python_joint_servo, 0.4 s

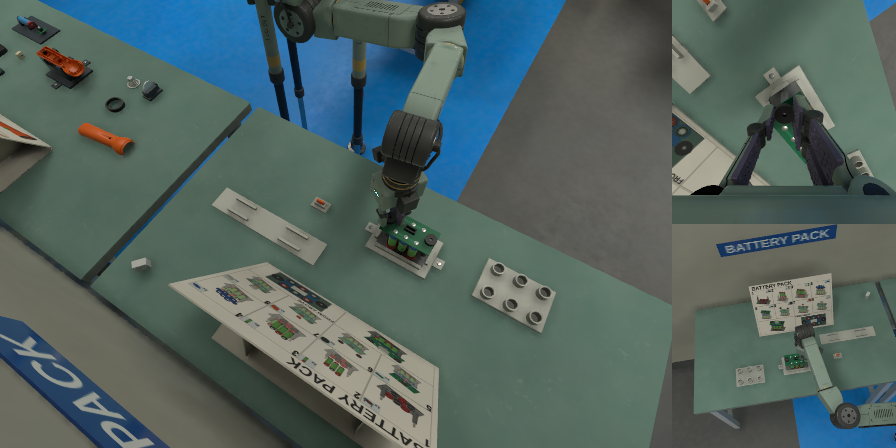R joints -68 100 79 84 81 102 134, 735 244 100, 0 0 -100, -48 88 0, 22. Torso joints 581. Base. Camera 1083 180 757, -44 -6 -90, -10 100 -3
arm.servo_j([-1.194, 1.744, 1.383, 1.463, 1.412, 1.772, 2.344])
arm.gripper.move(0.022)
torso.move(0.581)
base.move(0.000, 0.000, 0.000)

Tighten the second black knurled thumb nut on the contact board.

arm.servo_j([-1.207, 1.821, 1.464, 1.463, 1.330, 1.697, 1.726])
arm.gripper.move(0.037)
torso.move(0.580)
